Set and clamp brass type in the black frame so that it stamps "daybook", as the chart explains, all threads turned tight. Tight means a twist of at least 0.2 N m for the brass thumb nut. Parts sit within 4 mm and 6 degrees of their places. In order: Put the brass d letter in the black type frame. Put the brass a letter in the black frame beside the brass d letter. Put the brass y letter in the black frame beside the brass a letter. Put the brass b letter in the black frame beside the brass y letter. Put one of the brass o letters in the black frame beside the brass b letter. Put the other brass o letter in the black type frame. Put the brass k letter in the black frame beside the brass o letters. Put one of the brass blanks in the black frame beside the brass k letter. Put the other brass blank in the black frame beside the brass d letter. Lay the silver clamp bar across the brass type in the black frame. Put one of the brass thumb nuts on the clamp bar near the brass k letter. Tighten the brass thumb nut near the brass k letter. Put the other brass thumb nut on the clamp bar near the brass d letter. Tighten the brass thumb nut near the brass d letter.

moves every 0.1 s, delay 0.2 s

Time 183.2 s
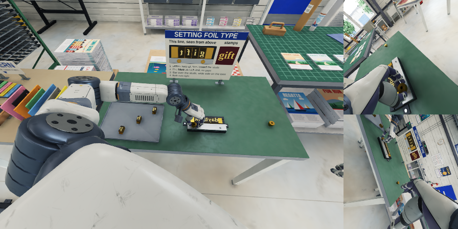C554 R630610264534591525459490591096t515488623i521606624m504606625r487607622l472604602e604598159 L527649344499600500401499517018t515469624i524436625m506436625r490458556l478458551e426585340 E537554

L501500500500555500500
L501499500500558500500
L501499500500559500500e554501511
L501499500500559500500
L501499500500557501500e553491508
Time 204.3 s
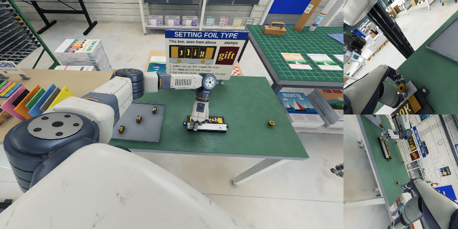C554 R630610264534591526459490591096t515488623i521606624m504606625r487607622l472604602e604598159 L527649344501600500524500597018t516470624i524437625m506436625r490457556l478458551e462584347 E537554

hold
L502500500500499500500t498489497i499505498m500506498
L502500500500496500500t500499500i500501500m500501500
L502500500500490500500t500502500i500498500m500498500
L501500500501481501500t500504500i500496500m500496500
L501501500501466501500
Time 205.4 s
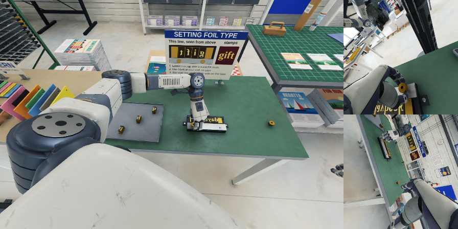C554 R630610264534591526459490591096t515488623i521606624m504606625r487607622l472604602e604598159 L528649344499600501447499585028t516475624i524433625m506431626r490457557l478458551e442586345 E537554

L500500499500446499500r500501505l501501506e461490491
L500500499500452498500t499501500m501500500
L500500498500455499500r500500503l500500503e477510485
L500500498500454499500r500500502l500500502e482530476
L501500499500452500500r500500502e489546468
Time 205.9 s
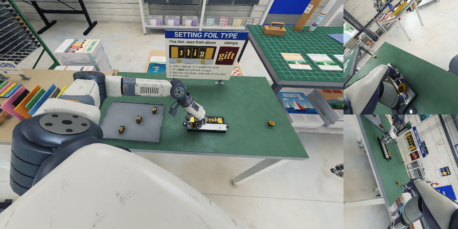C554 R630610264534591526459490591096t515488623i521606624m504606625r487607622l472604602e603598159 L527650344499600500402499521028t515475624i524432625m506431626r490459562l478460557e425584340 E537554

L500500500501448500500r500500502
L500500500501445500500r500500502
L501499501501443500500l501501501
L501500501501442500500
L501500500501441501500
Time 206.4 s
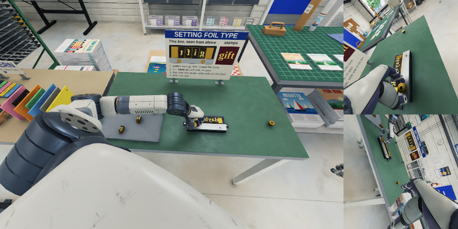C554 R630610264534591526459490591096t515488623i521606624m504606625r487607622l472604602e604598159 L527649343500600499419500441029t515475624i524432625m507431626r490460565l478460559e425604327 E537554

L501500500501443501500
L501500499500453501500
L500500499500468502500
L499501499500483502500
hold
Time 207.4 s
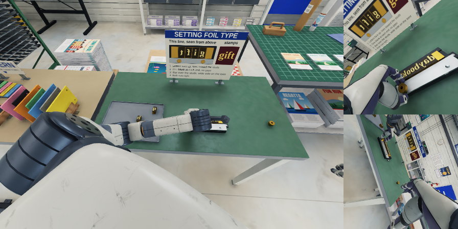C554 R630610264534591526459490591096t515488623i521606624m504606625r487607622l472604602e604598159 L528649344500600500503500400029t515476624i524432625m507431626r490460566l479461560e447622315 E537554

Lt500496500i500505500m500506500
Lt500497500m500500499
Lm500503499
Lt501490497i499505498m499507497r500500498l500500498
Lt501486496i498508498m499510497r500500497
Ll501500497
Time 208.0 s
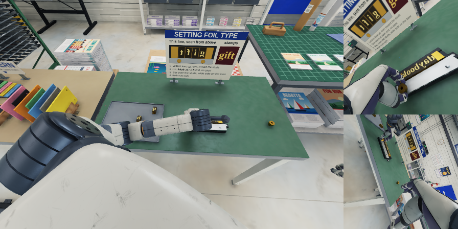C554 R630610264534591526459490591096t515488623i521606624m504606625r487607622l472604602e604598159 L528649344500600500503500400020t515471624i524436625m506436626r490460565l479461559e447621315 E537554

L500500499500503500500i498508498m500509497r500500497
L500500499500511500500r500500497l501499497
L500500499500524500500
L499500500500540500500t501485495i499509497m500510496r500500497l500500498e460477519
L499500500500552500500t501482495i499510497l500500498
L499500500500557500500t501480494i499511497m499511496r500499497l500500498
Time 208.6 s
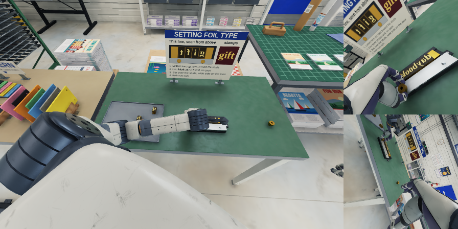C554 R630610264534591526459490591096t515488623i521606624m504606625r487607622l472604602e604598159 L528649344499600500474500404019t515471624i523437625m506436626r490460560l479460555e439617318 E537554

L499500500499558499500l500499498
L499500500499557499500r500499498l500499498
L499500500499554499500m500511495r500499498e482454528
L500500500499550499500e494451532
L499500501499546499500e504454531
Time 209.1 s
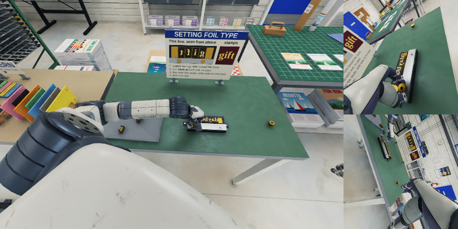C554 R630609264534591526459490591096t515488623i521606624m504606625r487607622l472604602e604598159 L528649343499600500406499465018t514470624i524438626m505436626r490459557l478459552e423597331 E537554

L499500501499544500500r499498499l500499499e511467524
L499500502500544500500
L500500502500546500500
L500500502499550499500
L500500502499554500500e541504511
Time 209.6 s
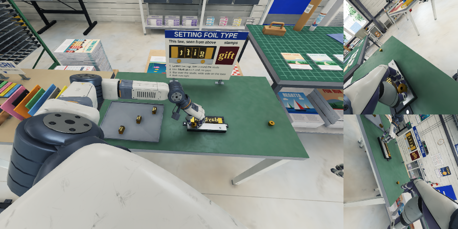C554 R630610264534591526459490591096t515488623i521606624m504606625r487607622l472604602e603598159 L527649344499600501405499532018t515470624i524438626m506437625r490457556l478458551e428585341 E537554

L500500502499558500500
L501500502500559500500
L501500501500560500500
L501500501500557501500e554496506
L501500501500546501500
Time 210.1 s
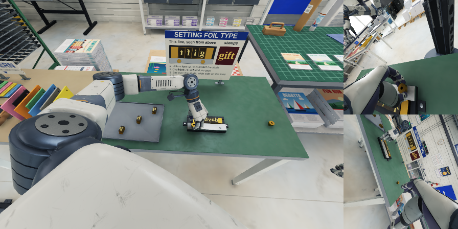C554 R630610264534591525459490591096t515488623i521606624m504606625r487607622l472604602e604598159 L527650344501600500467500594018t515470624i525438626m506437625r490457556l478458551e450587346 E537554

L501500501500532501500
L501500501501516501500
L501500501501506501500
hold
hold
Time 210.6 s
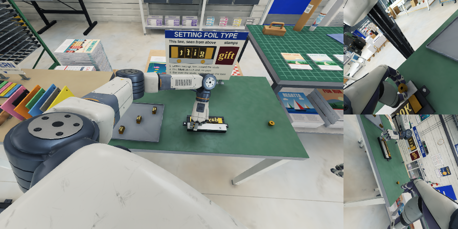C554 R630610264534591526459490591096t515488623i521606624m504606625r487607622l472604602e604598159 L528649344500600500524500597018t515470624i525438626m506437625r490457556l478458551e462585347 E537554

hold
L501500501500499500500t500490497i499506498m500505498
L501500501500496500500t499500500i500501500m500501500
L501500501500489500500t500502500i500498500m500498500
L501500501501481500500t500504500i500496500m500496500
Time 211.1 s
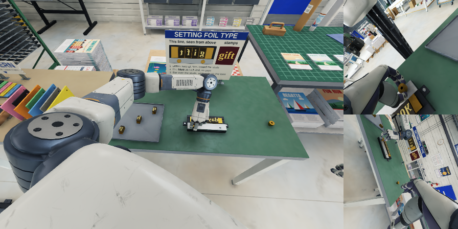C554 R630610264534591526459490591096t515488623i521606624m504606625r487607622l472604602e604598159 L528649344500600500521500598020t515471624i525436626m506436626r490457556l478458551e462585347 E537554

L500500501501466500500t500504500i500496500m500496500
L499500500500452500500t500503500m500497500e457503497
L498500500500444500500t500501500
L498500500500442500500i499498499r500502504l500501503
L498500499500441499500r500501504e447495491
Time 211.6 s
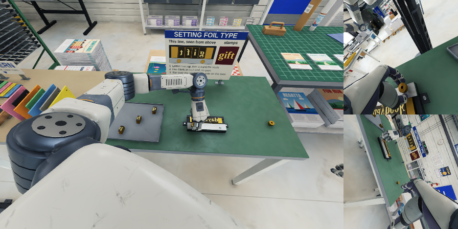C554 R630610264534591526459490591096t515488623i521606624m504606625r487607622l472604602e604598159 L528650344499600501455499589028t515475624i525432626m506431626r490457556l478458551e447586345 E537554

L499500499500442499500r500502507l501502506
L500500499500445499500i499500500r500500504l501501503
L500500498500449499500r500500504e469503486
L500499498500451499500r500500502l500500502e475519479
L500499498500452499500r500500502e482536471
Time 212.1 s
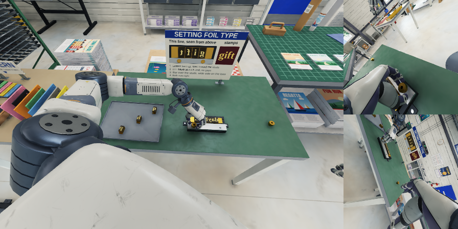C554 R630610264534591526459490591096t515488623i521606624m504606625r487607622l472604602e604598159 L527649344499600500404499526029t515475624i523431625m506431626r490459563l478460556e427584341 E537554

L501500499500450499500r500500502e492550463
L501501500501447500500l501500502e503553461
L500501500501443501500r500501501
L500500501501441501500
L501499501501441500500r500501501
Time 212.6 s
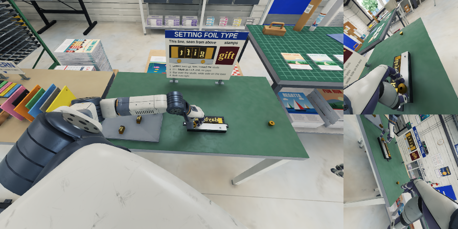C554 R630610264534591526459490591096t515488623i521606624m504606625r487607622l472604602e604598159 L528650344500600499416499445029t515475624i523431625m506431626r490459565l479460559e424605325 E537554

L501500500501441501500
L501500500501445501500
L500500499501457501500
L500500499501471502500
L499500499500486502500
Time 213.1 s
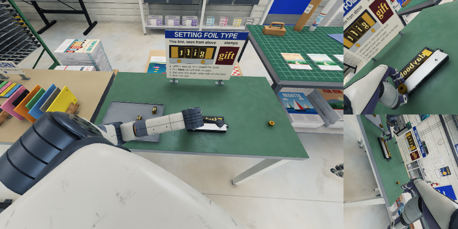C554 R630610264534591525459490591096t515488623i521606624m504606625r487607622l472604602e603598159 L528649344501600500491500400029t515475624i523431625m506431626r490460566l479460559e444623311 E537554

L500500500500495501500
hold
hold
Lt500498500i500502500m500503499
Lt500496500i500504500m500506499
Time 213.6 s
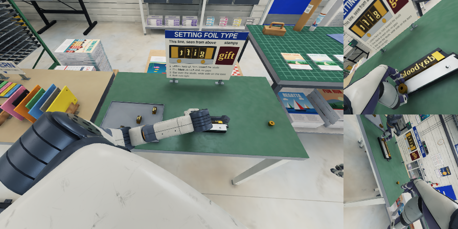C554 R630610264534591526459490591096t515488623i521606624m504606625r487607622l472604602e604598159 L528649344500600500503500400029t515475624i523431625m506431626r490460566l479460559e449625310 E537554

Lt500496500i500504500
Lt500496500i500504500m500505500
Lt500501500i500504500m500499500
Lt500499500i500501500m500501500
Lt501490498i500503499m500505498r500500498l500500499
Lt502484496i499506498m500508497r500500497l500500497
Lm500508497
L500500500500506500500t501485496i499507498m500509497r500500497e493496505
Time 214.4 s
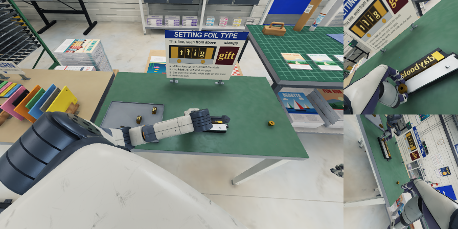C554 R630610264534591526459490591096t515488623i521606624m504606625r487607622l472604602e604598159 L528649344500600500503500400021t515472624i524436625m506435625r490460565l479460559e449625310 E537554

L500500500500514500500r500500497l501499498
L499501500500529500500l501499498
L499501500500544500500r500500497l501499498
L499501500500555500500t500484495i499507498l500500498e448465528
L499501500499558500500t500482494i499508497m499509496r500499497l500500498
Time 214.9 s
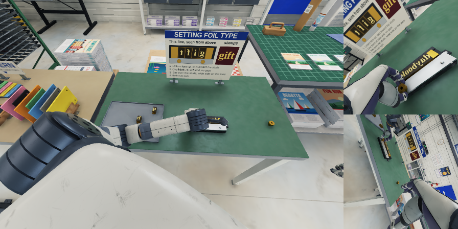C554 R630610264534591526459490591096t515488623i521606624m504606625r487607622l472604602e603598159 L528650344500600500477500403020t516471624i524436625m506436625r490460561l479460555e439620314 E537554

L499501500499559499500t500480493i499509497m499510496l500500498
L499501500499558499500t500480493i498510497r500499498l500499498
L500500500499556499500r500499498e485454532
L500500500499554499500m500511496e498451536
L500500501499552499500r500499499e508455535
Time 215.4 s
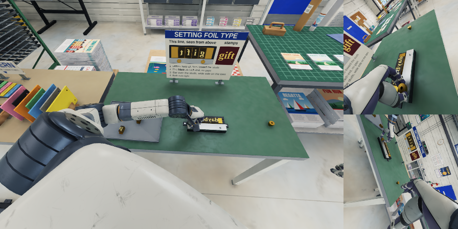C554 R630610264534591526459490591096t515488623i521606624m504606625r487607622l472604602e604598159 L527650344499600501407499463018t516470624i524436625m505436625r490459557l478459552e423599329 E537554

L500500502499549499500
L500500502499547500500
L500501501500551500500e532500512
L500501501500555500500
L501501501499558500500
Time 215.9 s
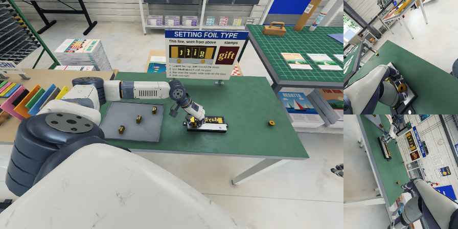C554 R630609264534591526459490591096t515488623i521606624m504606625r487607622l472604602e604598160 L527649344500600500410499544018t517470624i523436625m505437625r490458556l478458551e431588341 E537554

L501501501499560501500
L501500501500559501500t498480494r499499499
L501500501500558501500
L501500501500547501500e543494504
L501500500500533501500
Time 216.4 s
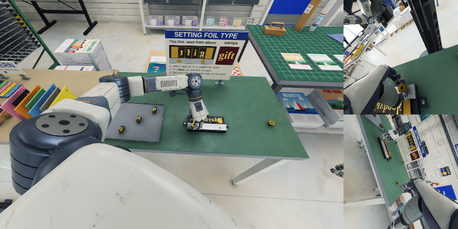C554 R630610264534591525459490591096t515488623i521606624m504606625r487607622l472604602e604598159 L527650344501600500484500599018t517470624i523436625m505437625r490458556l478458551e455589345 E537554

L501500500500517501500
L501500500500507501500t497481493
hold
hold
L501500500501499500500t498489497i499506499m500506498
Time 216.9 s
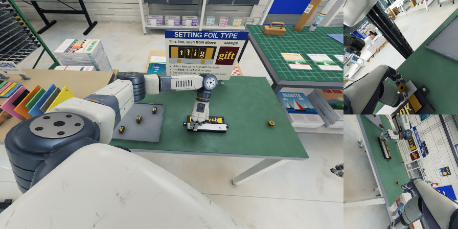C554 R630610264534591526459490591096t515488623i521606624m504606625r487607622l472604602e604598159 L528650344500600499524501597018t516470624i523436625m505437625r489457556l478458551e462587346 E537554

L501500500501496500500t500499500i500501500m500501500
L501500500500490500500t500502500i500498500m500498500
L500501500500481500500t500504500i500496500m500496500
L500501500500467500500
L499501500500454500500e458503497
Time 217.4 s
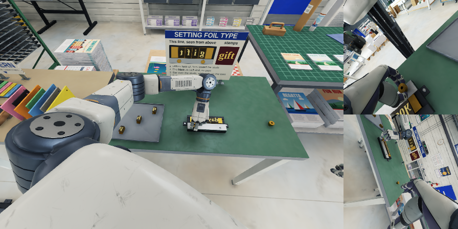C554 R630610264534591526459490591096t515488623i521606624m504606625r487607622l472604602e604598159 L528650344500600500511500599024t516472624i524433626m505434626r489457556l478458551e459588345 E537554

L498500500500446500500t500502500m500498500r500502502l500501502
L498500500500444500500r500502506l500501503
L498500499500443500500m501499500r500500505
L499500499500444499500t499500500r500500503l501501505
L499500499500446499500r500500502l501501504
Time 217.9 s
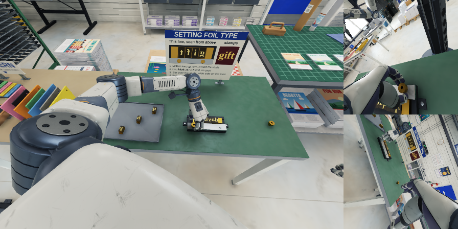C554 R630610264534591526459490591096t515488623i521606624m504606625r487607622l472604602e604598159 L528650344499600500440499580029t516475624i524431626m505431626r490459560l478459554e438589342 E537554

L500500498500449499500r500500502l501501504
L501499498500451499500r500500502e475514481
L501500497500451499500r500500502e482534470
L500500499500449500500r500500502l500500501e491547462
L500501500501446500500
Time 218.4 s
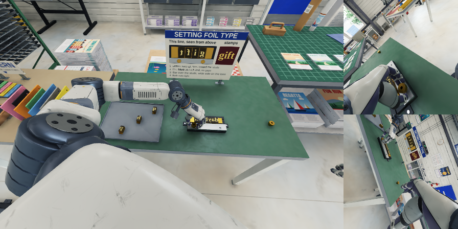C554 R630610264534591526459490591096t515488623i521606624m504606625r487607622l472604602e604598159 L528649344500600500400500506029t515475624i524431626m506431626r490459563l479461559e423593334 E537554

L500501501501444500500r500500501
L501501501501443500500r500501501
L501500501501449501500
L501500500501461501500
L500500499501475501500
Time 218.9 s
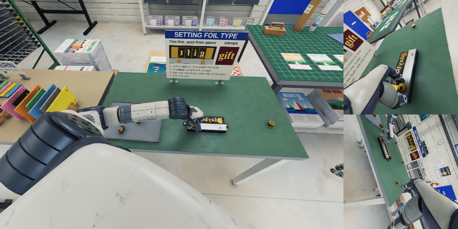C554 R630610264534591526459490591096t515488623i521606624m504606625r487607622l472604602e604598159 L528650344501600499433500426029t515475624i524431626m506431626r490459565l478461559e429613319 E537554

L499501500501488501500
hold
hold
hold
Lt500495500i500506500m500506500
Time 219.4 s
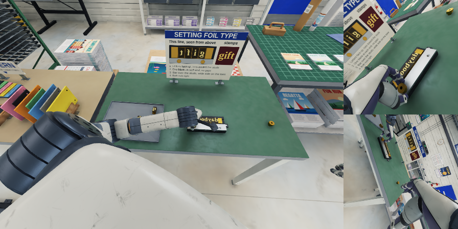C554 R630610264534591526459490591096t515488623i521606624m504606625r487607622l472604602e604598159 L528650344500600500458500409029t515475624i524431626m506431626r490460566l478461559e435618315 E537554

hold
Li500506499m500506499
Lt500497499
Lt501485495i499508497m500508496r500500498l501500498
Lt503474490i498513495m499513494r500500497
Lt503470488i498515495m499515493l501500497
L501499499500507500500r500500497
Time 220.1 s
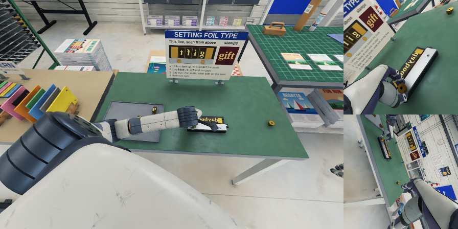C554 R630610264534591526459490591096t515488623i521606624m504606625r487607622l472604602e603598159 L528650344500600500457500410019t515470624i524437625m506436625r490460564l479461558e435618315 E537554

L501499500500516500500r500500497l501500498
L500499500500531500500i497515495l500500498
L500499500500543500500r500500497l500500498
L499499500499551500500
L499499500499553500500r500499497l500499498
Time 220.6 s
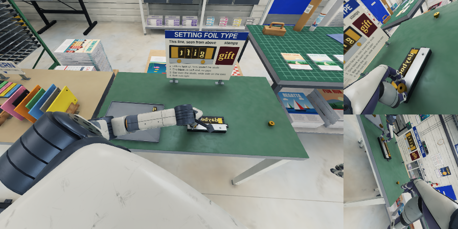C554 R630610264534591526459490591096t515488623i521606624m504606625r487607622l472604602e604598159 L528650344500600500434500425018t514470624i524437625m506436625r490460561l479461555e428611320 E537554

L499500500499552499500
L499500500499551499500
L499499501499551499500m500514494r500499498l500499498
L500499501500551500500
L500500501500551500500
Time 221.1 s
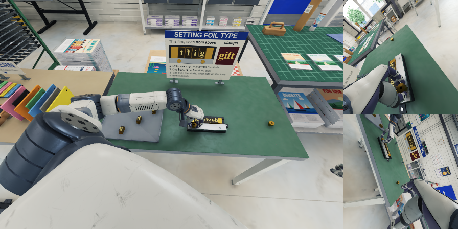C554 R630610264534591526459490591096t515488623i521606624m504606625r487607622l472604602e604598159 L527650344499600500400499501018t514470624i524437625m506436625r490459558l478460553e424595333 E537554

L500499501500552500500r500498499l500499499
L500499501499544500500
L500499501499534500500
L500499500500525500500
L500499500500521500500
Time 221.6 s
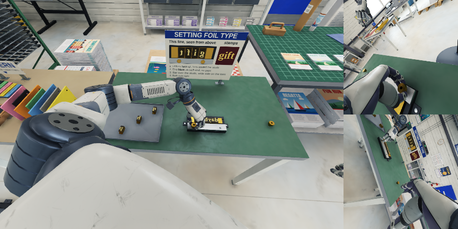C554 R630610264534591525459490591096t515488623i521606624m504606625r487607622l472604602e603598159 L527650344500600500434500575018t516470624i524437625m506436625r490457556l478458551e438595339 E537554

L500499501500519501500
L500499501500518501500
L499499501500518500500
L499499501500518500500
L499499502500518500500
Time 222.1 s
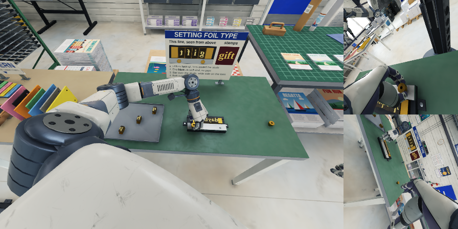C554 R630610264534591526459490591096t515488623i521606624m504606625r487607622l472604602e603598159 L527650344500600500458500591018t516469624i524437626m506436625r490457556l478458550e446595341 E537554

L499499502501518501500
L499499502501518501500
L499499502501519501500t500473489i497517494
L499499502500518500500
L500499502500518500500t497474490
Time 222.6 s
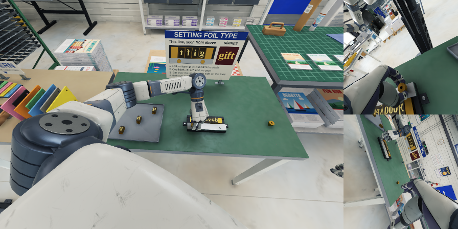C554 R630610264534591526459490591096t515488623i521606624m504606625r487607622l472604602e603598159 L527650344500600500491500600018t519469624i524436626m506436625r490457556l478458550e454594342 E537554

L500499502500518500500
L500499502501519501500
L500499502501514501500
Lt494474489
hold
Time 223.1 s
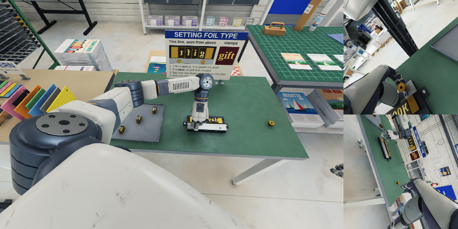C554 R630610264534591526459490591096t515488623i521606624m504606625r487607622l472604602e603598159 L528650345500600500519500598017t520468624i523436626m506436625r490457556l478458550e461593343 E537554

hold
L500500502501499500500t496483494i499512496m500509496
L500500501501496500500t499496499i500503499m500502499
L500499500501490500500t500502500i500498500m500499500
L500500499500481500500t500504500i499497500m500497500
